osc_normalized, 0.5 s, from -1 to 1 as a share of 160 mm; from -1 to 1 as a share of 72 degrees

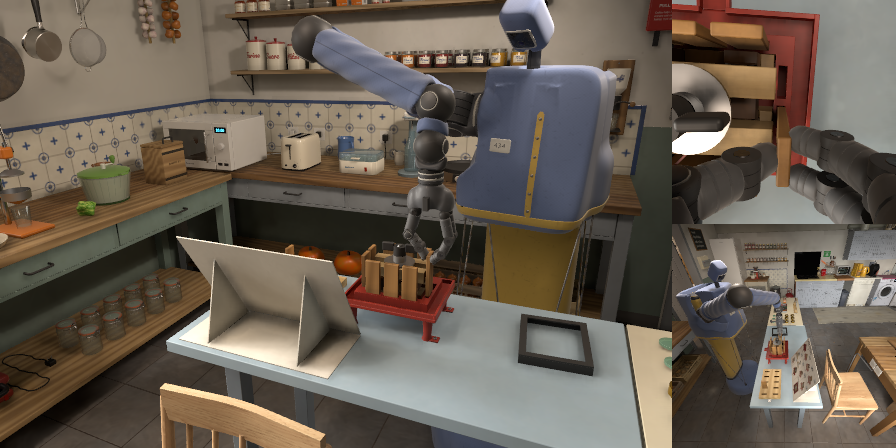R 619 -58 1046, -1 3 -100, -18 98 3, 3, tips 0 -14 176, 15 12 178, -15 12 178. Base. Camera 1665 417 1520, -76 -55 -33, -58 81 -3

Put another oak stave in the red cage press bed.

[-0.001, -0.002, -0.139, 0.000, 0.000, 0.000, 1.00, 0.000, 0.000, 0.000, 0.000, 0.000, 0.000, 0.000, 0.000, 0.000, 0.000, 0.000, 0.000]
